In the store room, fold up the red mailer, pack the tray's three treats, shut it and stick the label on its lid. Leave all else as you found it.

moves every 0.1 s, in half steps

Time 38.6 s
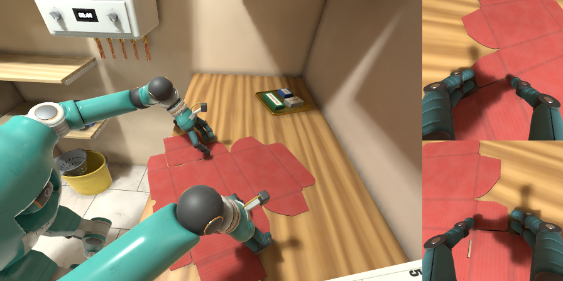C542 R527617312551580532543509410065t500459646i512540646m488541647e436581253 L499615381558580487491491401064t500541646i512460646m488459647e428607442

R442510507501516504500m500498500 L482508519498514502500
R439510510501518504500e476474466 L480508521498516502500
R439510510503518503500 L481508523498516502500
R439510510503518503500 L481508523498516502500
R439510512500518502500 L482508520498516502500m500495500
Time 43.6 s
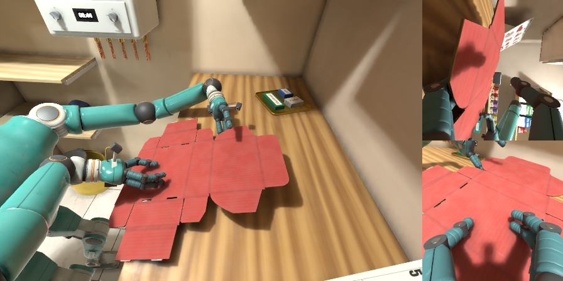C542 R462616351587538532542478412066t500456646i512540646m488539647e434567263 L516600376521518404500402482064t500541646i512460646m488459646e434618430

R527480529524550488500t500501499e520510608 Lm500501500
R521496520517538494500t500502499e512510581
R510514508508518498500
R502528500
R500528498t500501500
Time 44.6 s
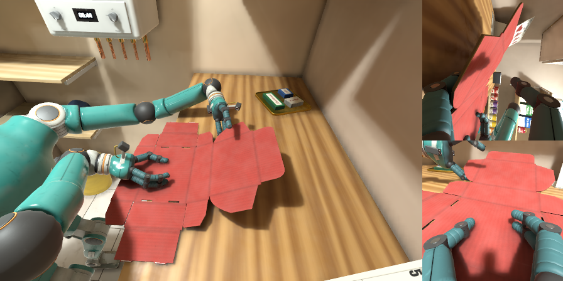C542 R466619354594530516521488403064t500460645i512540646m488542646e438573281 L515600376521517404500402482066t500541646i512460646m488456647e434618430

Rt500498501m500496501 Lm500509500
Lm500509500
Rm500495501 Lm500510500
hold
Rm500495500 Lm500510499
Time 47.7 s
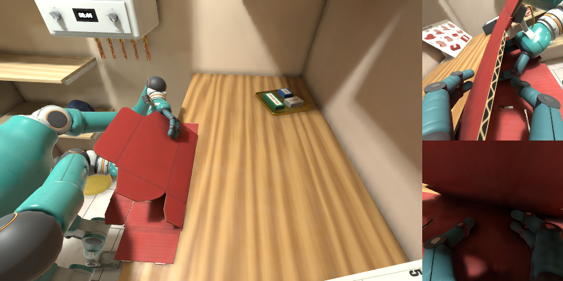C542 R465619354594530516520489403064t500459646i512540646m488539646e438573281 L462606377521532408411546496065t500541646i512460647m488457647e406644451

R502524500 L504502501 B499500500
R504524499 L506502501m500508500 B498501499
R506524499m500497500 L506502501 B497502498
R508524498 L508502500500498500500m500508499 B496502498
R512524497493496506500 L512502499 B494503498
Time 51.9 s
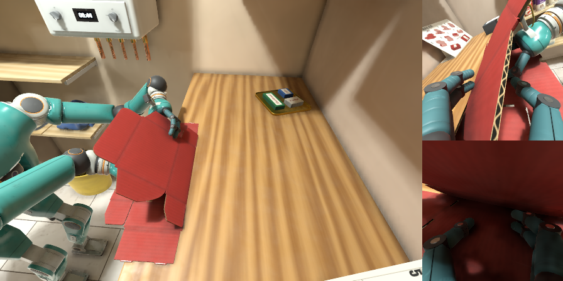C542 R466619354594530517521488403064t500459645i512540646m488540647e392577276 L462606378521533408411546496063t500541646i512460647m488461646e397636452

Lm500503500
hold
hold
R502514502497500503500 L518486498493492524500
R502524502495500503500 L534468494486484546500m500502501
R502526502493500504500 L541458493482480555500
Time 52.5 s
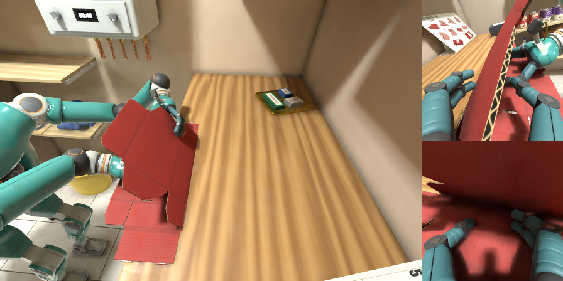C542 R466619355594530517521488403064t500459645i512540646m488541647e392577276 L468600377521530407403520485063t500541646i512460647m488461647e401631449

R502526500t500495501m500499500 L543460492484478557500
L551466490488476556500m500501500
R502528500493500506500 L557474489492472553500
L559478489493470551500m500500499
L559480489493468551500m500499500
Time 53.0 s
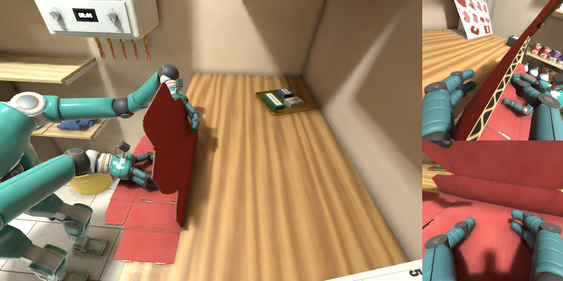C542 R466619355594531517521488403063t500460646i512540646m488540647e392577276 L480593375527533409410475464063t500541646i512460647m488462647e406620443

L561490490493466551500m500498500
L563500490492462547500
L565504489492462547500
Rt500494500 L560506493495466540500
L532520507506486507500
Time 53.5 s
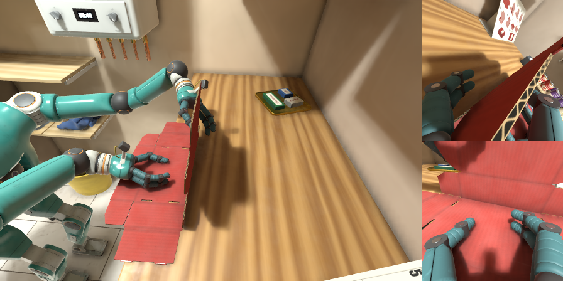C542 R466619355594531517521489403064t500460646i512540646m488540647e392577276 L496593373539540417441442444064t500541646i512460647m488460647e411609435

L505538523517508474500
L492546537523520458500
L488544540524524453500
L488544538525524455500
L490542535521522458500
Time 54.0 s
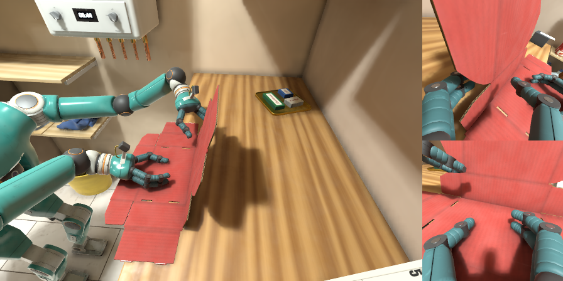C542 R466619355594531517521489403064t500459645i512540646m488540647e392577276 L492604382540543419416482449064t500541646i512460647m488460647e407617442

L493526522515514474500
L500512508
hold
hold
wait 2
L504504499
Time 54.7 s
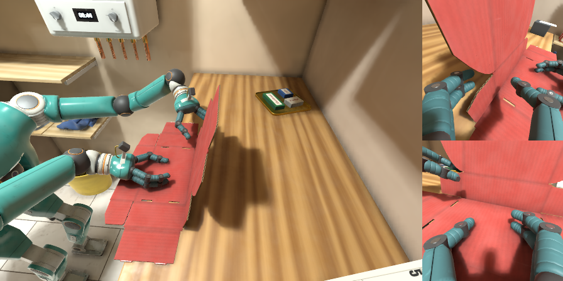C542 R466619355594530517521489403064t500459645i512540646m488540647e392577276 L492606384539544419413490452064t500541646i512460647m488460647e406619445

L506504499
L506504501
hold
hold
hold
L492530527506514490500
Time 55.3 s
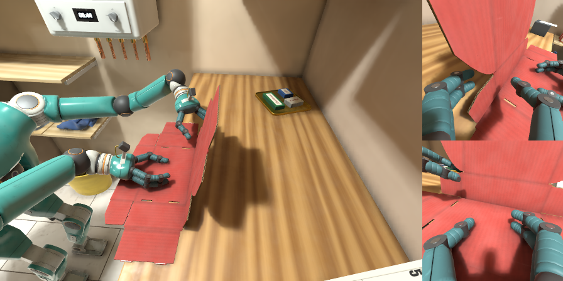C542 R466619355594531517521489403064t500459645i512540646m488540647e392577276 L492607385539544419412491453064t500541646i512460647m488460647e406619445

L476552548511526483500
L453542537508526488500
L431518503503522495500
L428506471500522500500
L438504451500522502500e493516504
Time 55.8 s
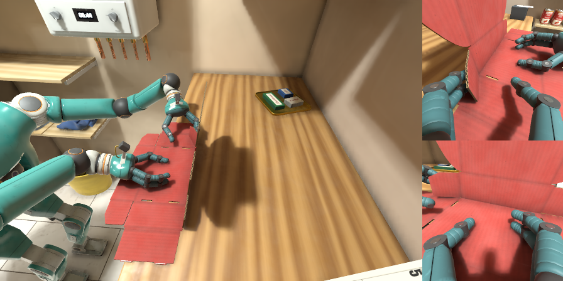C542 R466619355594531517521489403063t500460645i512540646m488540647e392577276 L476614387524545414404500473065t500541646i512457647m488460647e401627452

L464502430500516502500
L486502421500510502500i500504500
L499502441i500506500
Rt500494501 L504502483i500503500
L504502534500498500500
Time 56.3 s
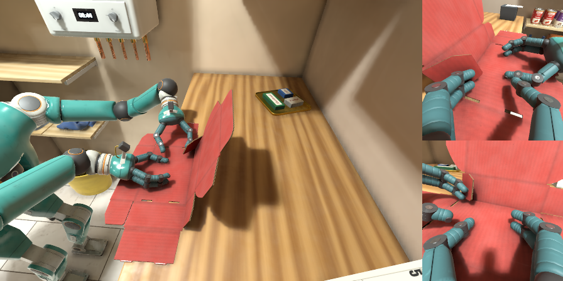C542 R466619355594530517521489403064t500459645i512540646m488540647e392577276 L472613375519546413402500479063t500541646i512462647m488460647e403627447

L501500567500494500500
L496498581498490500500
L489496580498488500500i500498500
Rm500501500 L482494576500486500500
L477492571500486500500
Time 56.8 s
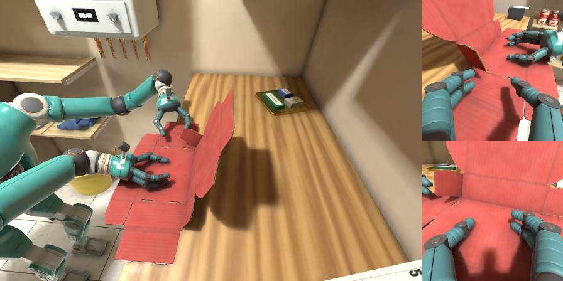C542 R466619355594530517521489403064t500459646i512540646m488540647e392577276 L469612396528545415405500468063t500541646i512461647m488460647e395629460

L485496544500492502500
hold
hold
L504502499500500500500
hold
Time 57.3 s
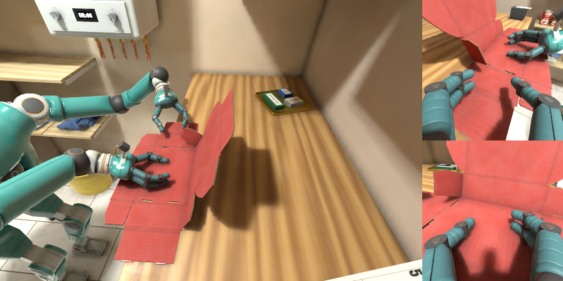C542 R466619355594531517521489403064t500460646i512540646m488540647e392577276 L467611399530545416406500466064t500541646i512461647m488460647e391629464

R504522499491500506500t500494500 L498502500501500496500t500496500i500504500m500504500
R507502496492502518500 L478498495505506476500t500490500i500505500m500505500
R513482495491504531500 L457492489511512457500t500495500m500505500
R521476493490506545500 L446490488514514445500t500495499i500505500m500505500
R523478493490506556500t500501500 L442490487514514444500t500497499i500505500m500505500
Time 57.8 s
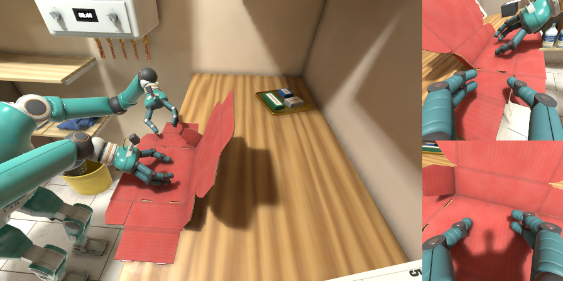C542 R469616353583554512521488403069t500454646i512540646m488540647e390571279 L458610397538542417409533475051t500534646i512466647m488466647e386633468

R521486493491506561500t500504500 L444492488512514446500t500498500i500501500m500501500
R521490495493508561500 L446494488511514450500t500493499i500504499m500504499
R518496496496506554500t500503500 L451500484511514457500t500499500i500501500m500502500
R516500496498504544500t500502500 L456504479510512463500t500493499i500506499m500507499
R515502495496504536500 L460506476510510465500t500502500i500501500m500501500
